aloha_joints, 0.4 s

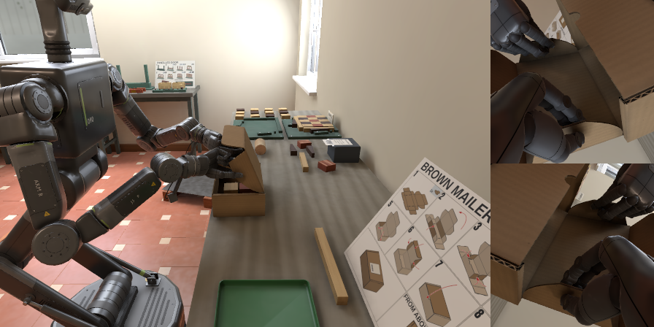R joints 14 21 -25 118 25 -38 -79, 520 -83 913, 96 -6 -26, 6 100 1, 0, tips 13 33 124, 23 48 123, 5 46 124, -10 43 55, -22 42 50. L joints 17 29 -32 120 -164 35 117, 516 94 913, 96 8 -26, -8 100 -1, 0, tips 12 -31 124, 24 -46 124, 5 -45 122, -10 -43 55, -22 -42 51. Torso joints 278. Base. Camera 556 -932 1304, -2 92 -39, 100 1 -2
[0.294, 0.514, -0.561, 2.092, -2.861, 0.617, 2.049, 0.00, 0.012, -0.031, 0.124, 0.024, -0.046, 0.124, 0.005, -0.045, 0.122, -0.010, -0.043, 0.055, -0.022, -0.042, 0.051, 0.238, 0.368, -0.443, 2.068, 0.430, -0.672, -1.377, 0.00, 0.013, 0.033, 0.124, 0.023, 0.048, 0.123, 0.005, 0.046, 0.124, -0.010, 0.043, 0.055, -0.022, 0.042, 0.050, 0.278, 0.000, 0.000, 0.000]

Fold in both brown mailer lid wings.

[0.149, 0.453, -0.494, 2.052, -2.839, 0.499, 1.872, 0.00, 0.020, -0.054, 0.116, 0.020, -0.038, 0.120, 0.005, -0.043, 0.120, -0.010, -0.043, 0.056, -0.021, -0.042, 0.051, 0.150, 0.391, -0.464, 2.029, 0.410, -0.522, -1.425, 0.00, 0.020, 0.056, 0.115, 0.020, 0.038, 0.119, 0.005, 0.042, 0.123, -0.010, 0.043, 0.056, -0.022, 0.042, 0.051, 0.277, 0.000, 0.000, 0.000]
